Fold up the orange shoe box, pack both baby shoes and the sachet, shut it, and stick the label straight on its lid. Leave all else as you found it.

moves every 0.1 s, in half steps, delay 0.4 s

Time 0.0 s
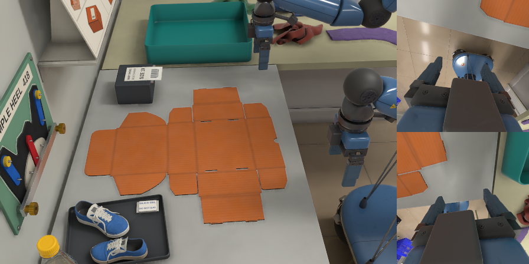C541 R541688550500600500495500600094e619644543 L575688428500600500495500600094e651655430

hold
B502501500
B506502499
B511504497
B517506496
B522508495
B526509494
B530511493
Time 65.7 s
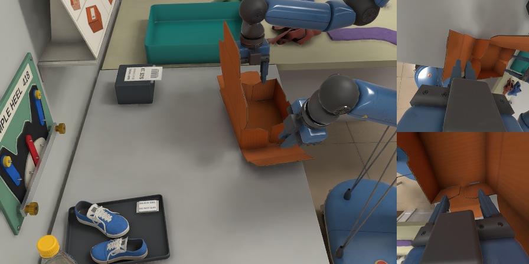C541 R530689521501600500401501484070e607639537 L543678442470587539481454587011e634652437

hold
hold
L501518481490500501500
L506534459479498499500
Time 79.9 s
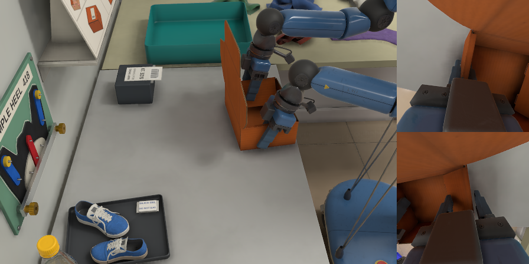C541 R528698518474596494485503599051e620646539 L533705469459591494485500599013e631652445

R493504522515502502500
R494504518513502501490
R495506514508502500490
R496508509508502500490
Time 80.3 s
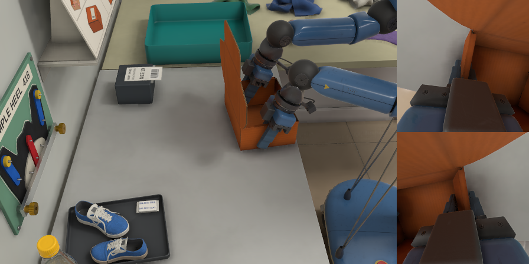C541 R524702520458591498485495599032e626648540 L533705470459591494485500599013e631652445

R498506509508502500490
hold
R499506502506502498494
hold
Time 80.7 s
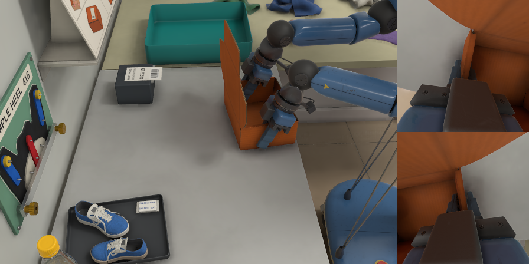C541 R524702522456590501485491598022e627648540 L533705470459591494484500599013e631652445

hold
R499508502504502499500
R498508501498502499500
R498508501493502498500
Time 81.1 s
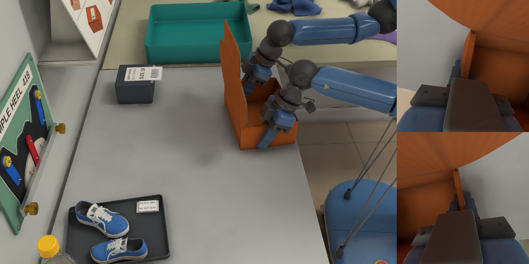C541 R524702522456590502485491598016e627648540 L533705470459591494484500599013e631652445

R500508500489502497500
R500512500491502496500
R501522502
R501530502
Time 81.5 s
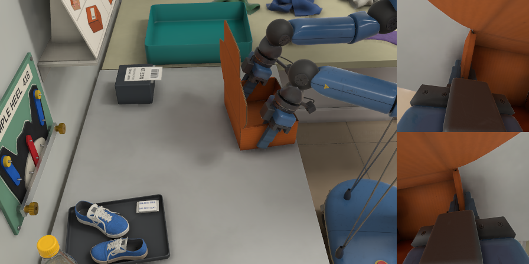C541 R524702522457590498485495599015e627648541 L533705470459591494484500599013e631652445

R501534502
R503538503
R505542503
R505544503
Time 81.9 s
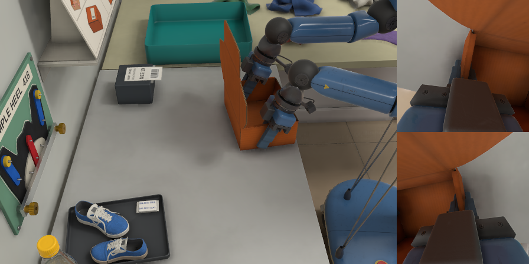C541 R524702521458590494485500599014e626648541 L533705470459591494484500599013e631651445

R505544505
R505542505499502498500
hold
hold
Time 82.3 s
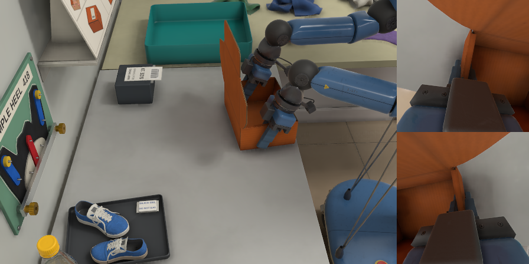C541 R524704521457590494485500599014e626648541 L533705470459591494484500599013e631651445

hold
hold
hold
R503520503 L494508502
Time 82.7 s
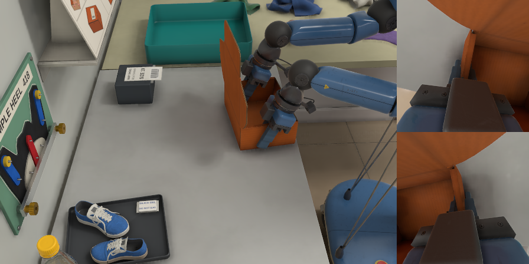C541 R524705521458590494485500599014e626648541 L533705470459591494484500599013e631651445

R496504501 L486500502501504502500
R486500495500504500500 L470498495501506502500
R477500490500506500500 L458498488501508502500
R476500486500508500500 L455500485501508502500
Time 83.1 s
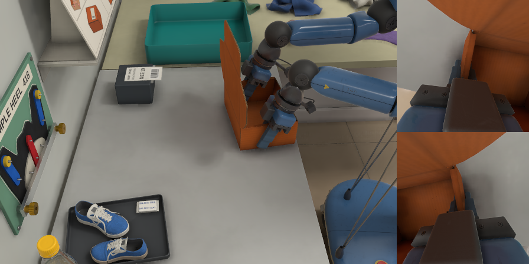C541 R524705521458591494485500599014e626648541 L533705470459591494484500599013e631651445

R475500484500508500500 L455500485501508502500
R475502484500508500500 L457500484501508502500
R473502484500508500500 L455500487500508500500
R473502484498508501500 L455500487500508500500
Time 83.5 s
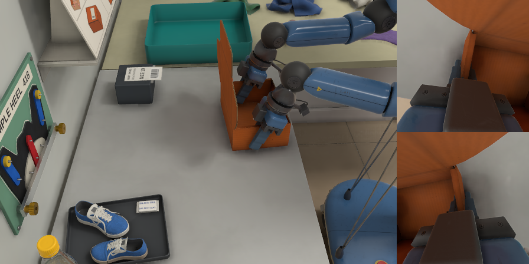C541 R520705521458591496490500600014e624648540 L527705468459591496490500599013e628651445

R475502484498506501517 L457500486500508500517
R485502490 L473500493
R497500495500500500500 L491500498
hold
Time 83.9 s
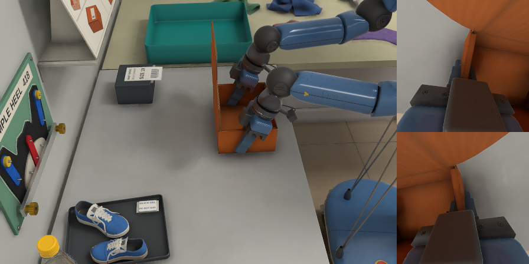C541 R515705517458591499497499600013e617645538 L517705465458591499497500600013e620649446

R501500498
hold
R502496499 L502496499
R513460501 L513460501
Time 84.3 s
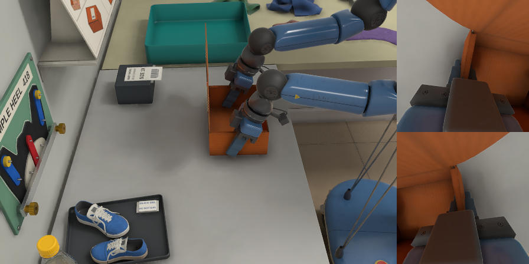C541 R512705516458591500500500600018e613642536 L512705463459591500500500600022e615647446

R525420502 L525420500
R536404505 L538404494
R547408513500500500530 L546408488500500500530
R560426526 L562426476
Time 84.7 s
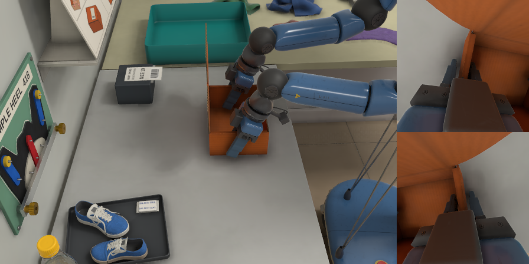C541 R512703516458591500500500600030e614643536 L513703463459591500500500600030e615648446

R572444539 L575446462
R580456545 L581458454
R578462544 L580462456
R551478528 L551478472
